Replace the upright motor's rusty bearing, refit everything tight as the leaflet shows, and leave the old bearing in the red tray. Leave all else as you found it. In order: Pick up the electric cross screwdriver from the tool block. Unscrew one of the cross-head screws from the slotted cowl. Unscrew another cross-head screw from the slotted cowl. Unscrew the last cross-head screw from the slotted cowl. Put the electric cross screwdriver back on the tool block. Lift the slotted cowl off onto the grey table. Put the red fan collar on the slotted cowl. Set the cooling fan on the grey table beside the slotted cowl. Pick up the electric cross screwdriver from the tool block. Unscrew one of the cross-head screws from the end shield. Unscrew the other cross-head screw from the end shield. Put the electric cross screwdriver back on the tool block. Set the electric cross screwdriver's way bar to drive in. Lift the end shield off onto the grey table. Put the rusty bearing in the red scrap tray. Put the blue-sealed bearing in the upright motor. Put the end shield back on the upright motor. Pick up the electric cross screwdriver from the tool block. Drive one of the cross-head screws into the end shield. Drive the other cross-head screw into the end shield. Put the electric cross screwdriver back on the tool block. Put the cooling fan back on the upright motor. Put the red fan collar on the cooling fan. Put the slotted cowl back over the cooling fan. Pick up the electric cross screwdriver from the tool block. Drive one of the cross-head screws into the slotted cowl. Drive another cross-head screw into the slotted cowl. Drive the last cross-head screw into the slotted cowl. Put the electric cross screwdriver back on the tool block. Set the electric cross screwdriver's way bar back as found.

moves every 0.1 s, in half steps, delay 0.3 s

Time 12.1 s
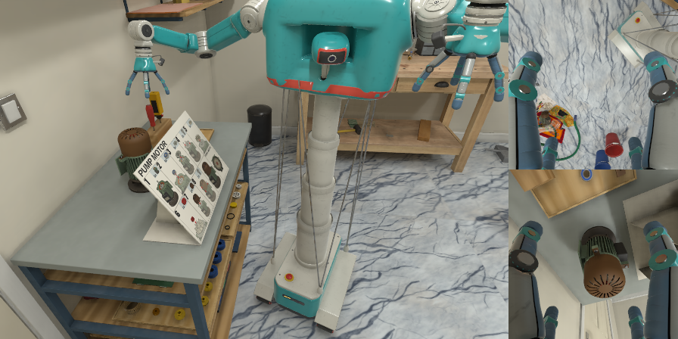C534 R390600527495598482530484406126t500427623i572500623m500572623r428500623e440571586 L599560398501600500411501546126t500573623i573500623m500427623r427500623e665532409

hold
R500498500
hold
hold
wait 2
R501496502
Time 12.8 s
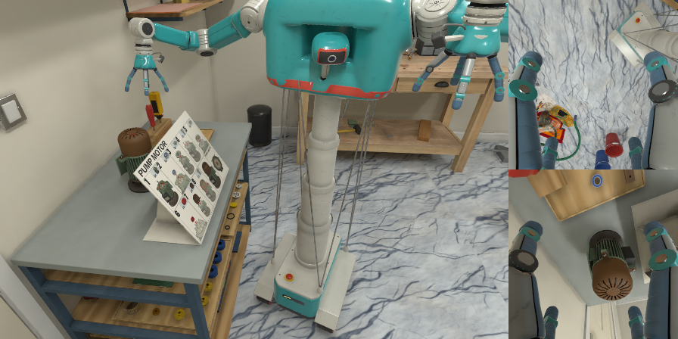C534 R389599530492598484530487405126t500427623i572500623m500572623r428500623e441569588 L599560398501600500411501546126t500573623i573500623m500427623r427500623e665532409

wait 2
R500498506502502499500t500502500i498500500m500498500r502500500e499486509
R500500513t500511500i489500500m500489500r511500500e502478516
R498502522502504499500t500512500i488500500m500488500r512500500e505476519
R494504530502506499500t500511499i489500499m500489499r511500499e509486518
R492506541504508499500t500507499i490500499m500490499r510500499e513494518
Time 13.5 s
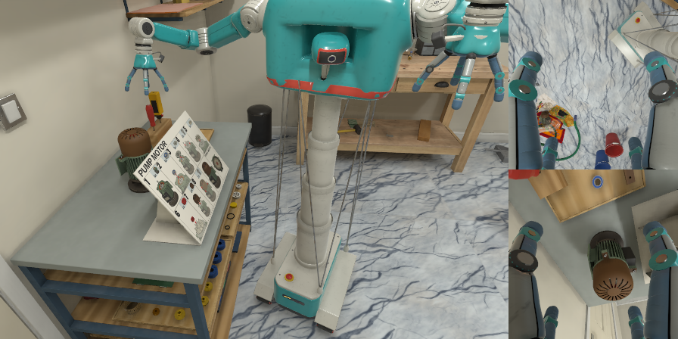C534 R388599531492599485529488405126t500429623i571500623m500571623r429500623e441568589 L599560398501600500411501546126t500573623i573500623m500427623r427500623e665532409

R489508551503510497500t500506500i489500500m500489500r511500500
R488510560503512497500t500505500i488500500m500488500r512500500
R490512564504514499500t500505500i488500500m500488500r512500500
R488512564506514498500t500506500i488500500m500488500r512500500
R488512564505514496500t500508500i489500500m500489500r511500500
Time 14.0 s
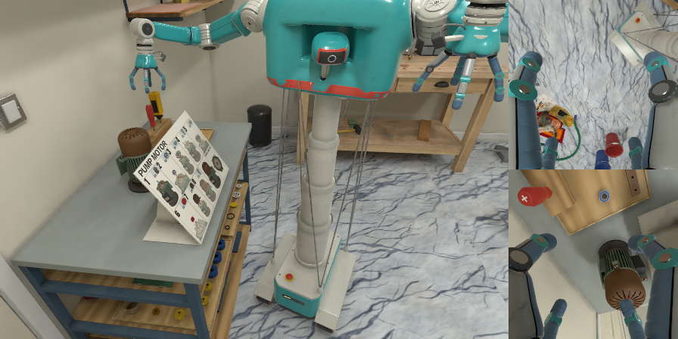C534 R386601542493599488522490403096t500444623i553500623m500553623r447500623e444565594 L599560398501600500411501546126t500573623i573500623m500427623r427500623e665532409

R488512564505514496500t500509500i495500500m500495500r505500500
R488512564506514498500t500509500i495500500m500495500r505500500
R488512564506512498500t500509500
R488512564505512496500t500503500i492500499m500492499r508500499
R488512564503514497500t500512498i480500495m500480495r520500495
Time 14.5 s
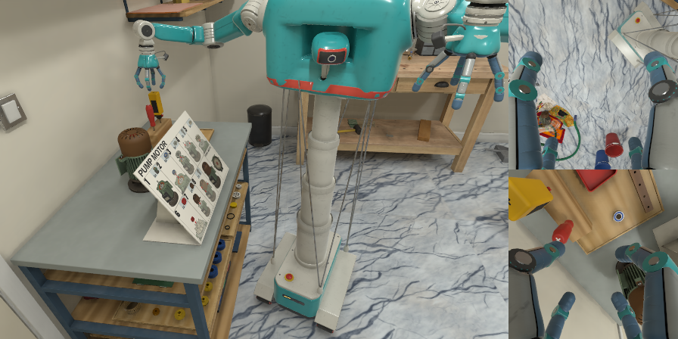C534 R383605559494600493509493401072t500454623i539500623m500539623r461500623e448564598 L599560398501600500411501546126t500573623i573500623m500427623r427500623e665532409

R488512564503514497500t500502500i498500500m500498500r502500500
R488512564505512496500t500502500i505500501m500505501r495500501
R487510562505512496500
R488512558503512497500
R489512551503512497500
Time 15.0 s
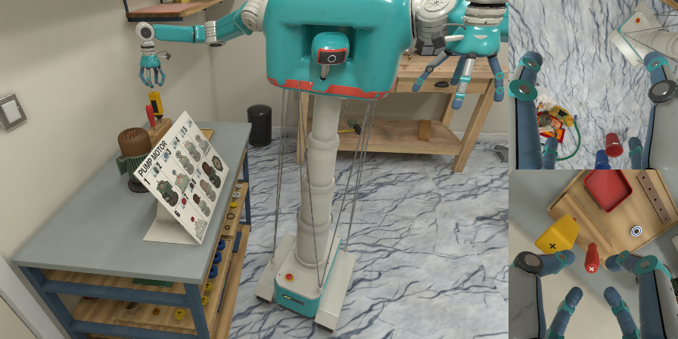C534 R380609577497600497497497400050t500465622i528500622m500528622r472500622e451563601 L599560398501600500411501546126t500573623i573500623m500427623r427500623e665532409

R493516539504508499500
R495518527502506499500
R497516516
R498512507
R501506502502500499500
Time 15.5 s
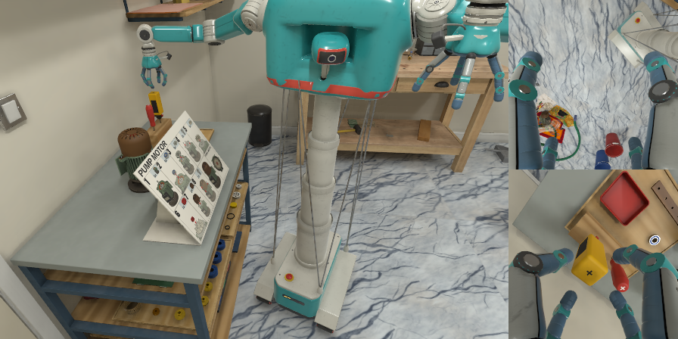C534 R378613590500600500487500401060t500463623i536500623m500536623r464500623e450561601 L599560398501600500411501546126t500573623i573500623m500427623r427500623e665532409

hold
hold
R493502494498498501500
R487510488498496501500
R483524483498496501500
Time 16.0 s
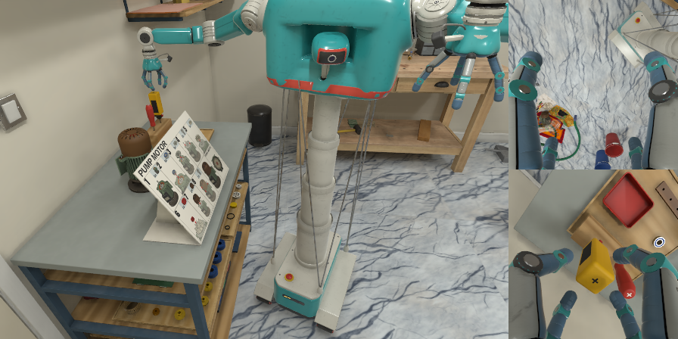C534 R377615592500600501486501401060t500463623i536500623m500536623r464500623e449562600 L599560398501600500411501546126t500573623i573500623m500427623r427500623e665532409

R483540483500496500500
R489552489
R497560497
R503564501
R503562501t500504500i496500500m500496500r504500500
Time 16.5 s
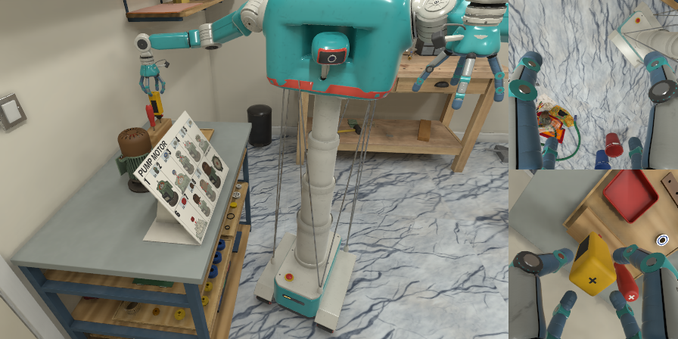C534 R374622588500600500489500401060t500463623i536500623m500536623r464500623e446565596 L599560398501600500411501546126t500573623i573500623m500427623r427500623e665532409

R500548500t500511500i489500500m500489500r511500500
R502532499t500507499i489500498m500489498r511500498
R500514500t500501500i498500500m500498500r502500500
Rt500501500i497500499m500497499r503500499
R501496502t500511497i485500495m500485495r515500495
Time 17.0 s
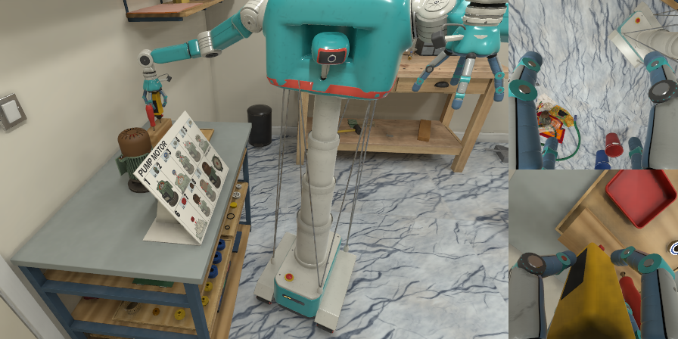C534 R374638588500600500489500401048t500470623i531500623m500531623r469500623e445571591 L599560398501600500411501546126t500573623i573500623m500427623r427500623e665532409

Rt500522491i471500486m500471486r529500486
Rt500526487i465500479m500466479r535500479
Rt500522489i470500482m500471483r530500482
Rt500518491i474500486m500475487r526500486
Rt500516493i477500489m500478489r523500489
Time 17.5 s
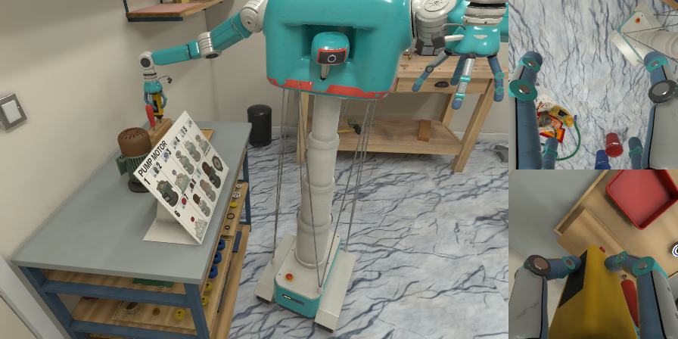C534 R374639588500600500489500401036t500474622i525500622m500524621r475500622e445572590 L599560398501600500411501546126t500573623i573500623m500427623r427500623e665532409

Rt500514494i479500490m500480491r521500490
Rt500513495i480500491m500481492r520500491
R500496500i481500492m500482492r519500492
Rt500512495i482500492m500483492r518500492
R500496500m500483493
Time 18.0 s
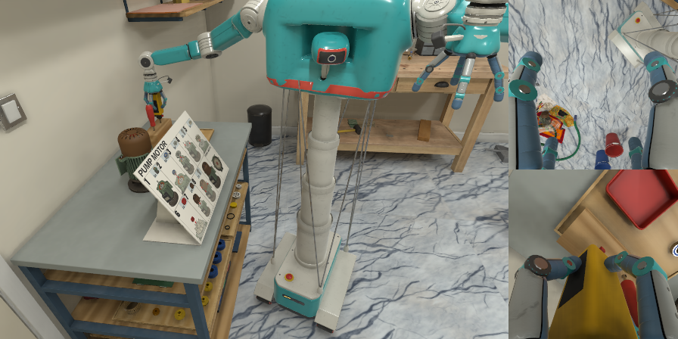C534 R374639588500600500489500401036t500474622i525500622m500524622r475500622e445572590 L599560398501600500411501546126t500573623i573500623m500427623r427500623e665532409

Rt500511496i483500493m500484494r517500493
Rm500485494
Ri484500493r516500493
R500490500t500510496
R500480500i485500494m500486494r515500494
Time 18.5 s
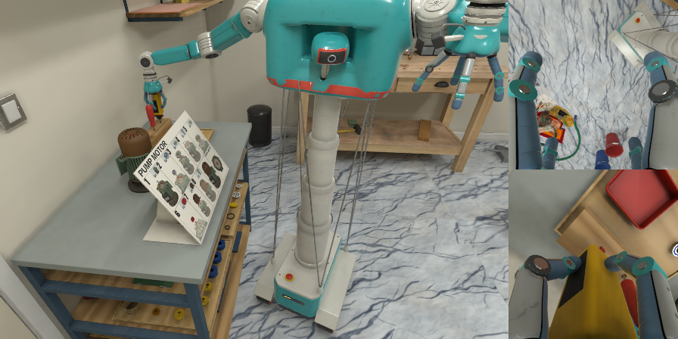C534 R374639588500600500489500401037t500474622i525500622m500524622r475500622e445572590 L599560398501600500411501546126t500573623i573500623m500427623r427500623e665532409

R500462500t500517492i475500487m500476488r525500487
R500446500t500525486i466500478m500467479r534500478
R500428500i465500477m500466478r535500477
R500412500t500525486
R506412493500496500500
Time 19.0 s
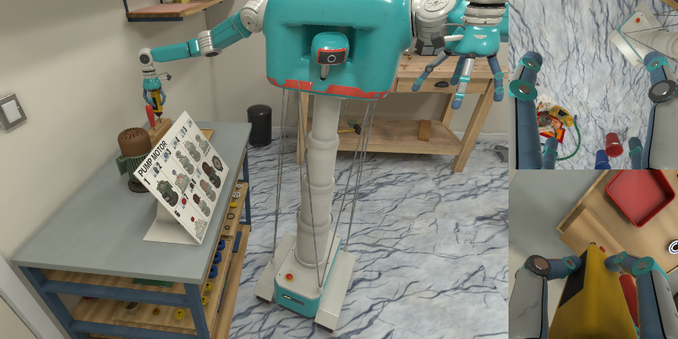C534 R373634588500600500489500401036t500474622i525500622m500524622r475500622e445571592 L599560398501600500411501546126t500573623i573500623m500427623r427500623e665532409

R521430482500492500500
R536444465500486500500
R551452447500478500500
R557456430500472500500
R555462419500470500500
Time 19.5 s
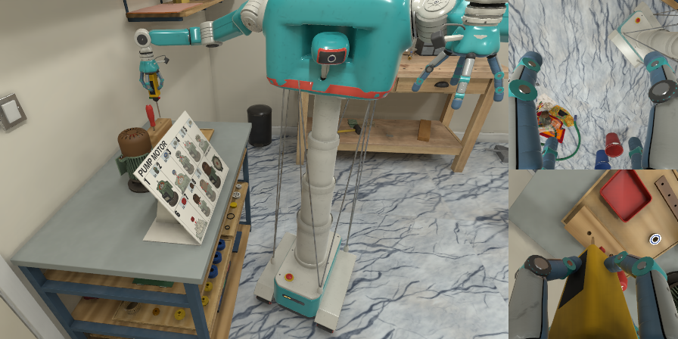C534 R376615585500600500493500400035t500475622i524500622m500524622r475500622e447563598 L599560398501600500411501546126t500573623i573500623m500427623r427500623e665532409

R546468412500470500500
R537472405499470498500e485486493
R529478400497470499500e469472486
R523484397497472499500e461474476
R519486397499472498500e456488463
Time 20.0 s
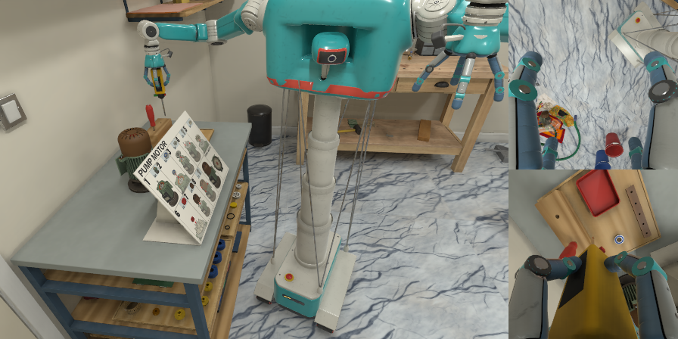C534 R390605564499600500520501402035t500475622i524500622m500524622r476500622e452562602 L599560398501600500411501546126t500573623i573500623m500427623r427500623e665532409

R517486397500472500500e453492456
R518486395500472500500
R519484397498472501500
R517484397498470501500
R518486399499470498500
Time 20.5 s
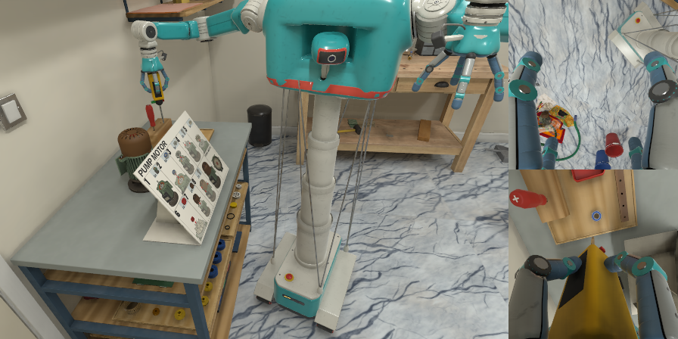C534 R395602536500600500545500411035t500475622i524500622m500524622r476500622e441557594 L599560398501600500411501546126t500573623i573500623m500427623r427500623e665532409

R517484397499472498500
R519484397498472501500
R517484397498472501500e466516415
R513486399498472501500
R506488408498474501500
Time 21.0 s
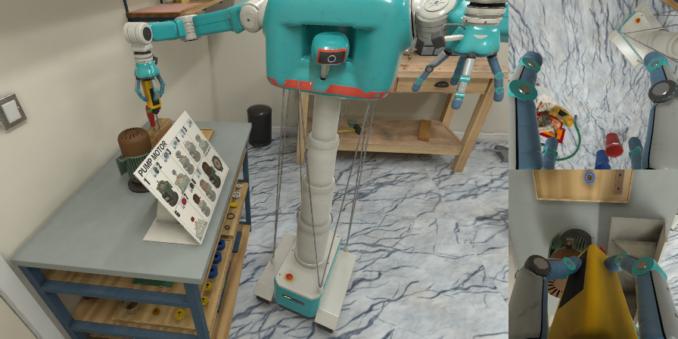C534 R400599508500600500567500426035t500475622i524500622m500524622r476500622e428552577 L599560398501600500411501546126t500573623i573500623m500427623r427500623e665532409

R496488427498478501500e482500428
R493494452498484501500e487488454
R493504475498492501500e493492477
R495508493
hold
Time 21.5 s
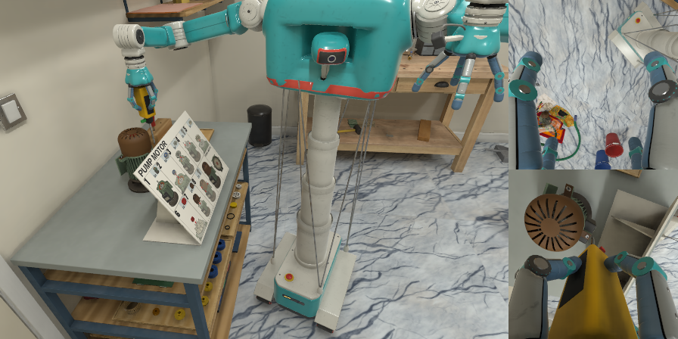C534 R401597484500600500583500444035t500475622i524500622m500524622r475500622e420556555 L599560398501600500411501546126t500573623i573500623m500427623r427500623e665532409

hold
hold
R498498505
R493504509499500498500
R491506510
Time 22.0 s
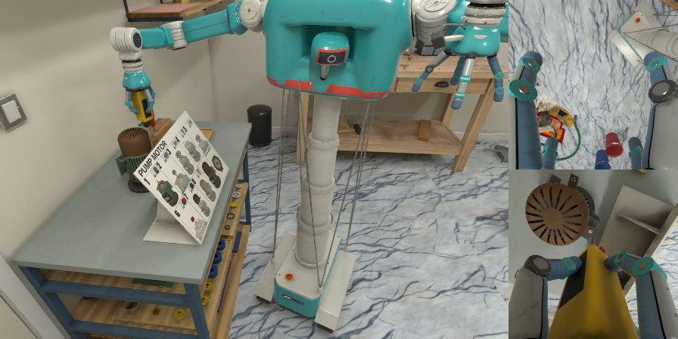C534 R400599482500600500584500445035t500475622i524500622m500524622r476500622e420555552 L599560398501600500411501546126t500573623i573500623m500427623r427500623e665532409

R492504507
R498504505
R501506502
R501508502
R501510502
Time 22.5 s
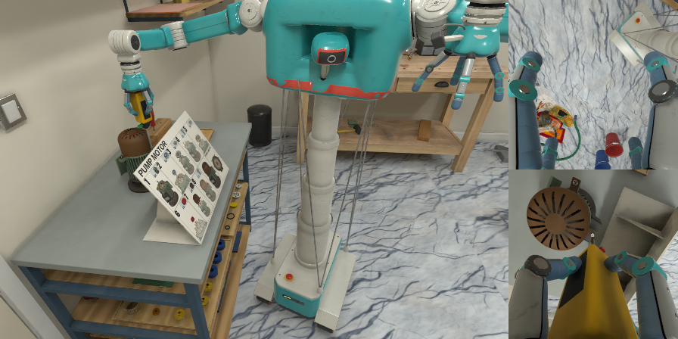C534 R398601484500600499584499445035t500475622i524500622m500524622r475500622e420555553 L599560398501600500411501546126t500573623i573500623m500427623r427500623e665532409

R501510502
R503512501
hold
R501512502502498499500
hold
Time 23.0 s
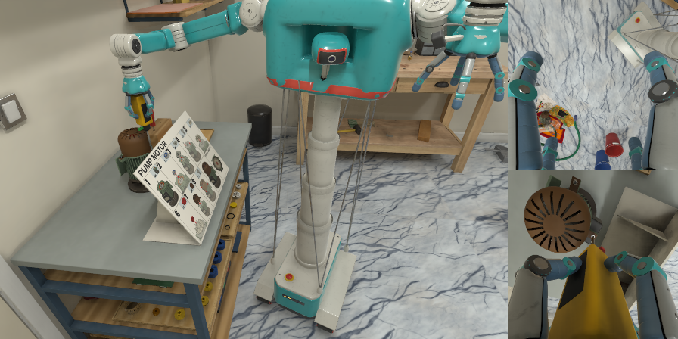C534 R397603484500600499584500445035t500475622i524500621m500524621r476500622e420556553 L599560398501600500411501546126t500573623i573500623m500427623r427500623e665532409

hold
hold
hold
hold
hold
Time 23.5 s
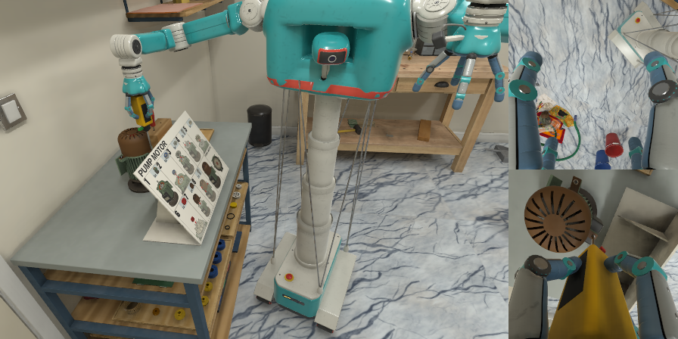C534 R398603484500600500584500446035t500475621i524500621m500524621r476500621e420557553 L599560398501600500411501546126t500573623i573500623m500427623r427500623e665532409

hold
hold
hold
hold
R501510504
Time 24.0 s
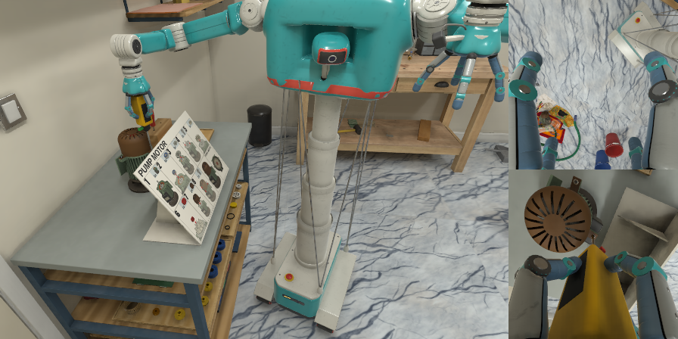C534 R398603484500600500584500446035t500475621i524500621m500524621r476500621e420557553 L599560398501600500411501546126t500573623i573500623m500427623r427500623e665532409

hold
hold
hold
hold
hold
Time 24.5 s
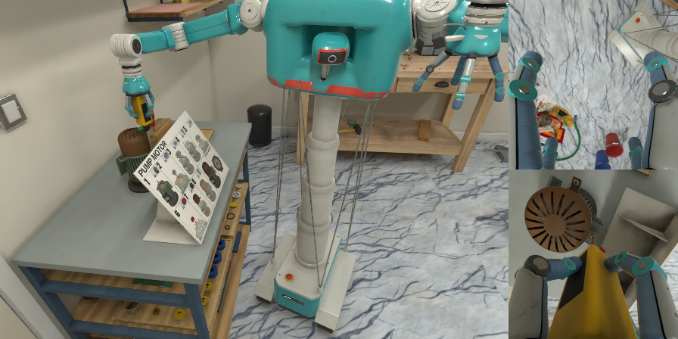C534 R398603484500600499584500446035t500475621i524500621m500524621r476500621e420556553 L599560398501600500411501546126t500573623i573500623m500427623r427500623e665532409

R501512502
hold
hold
hold
hold
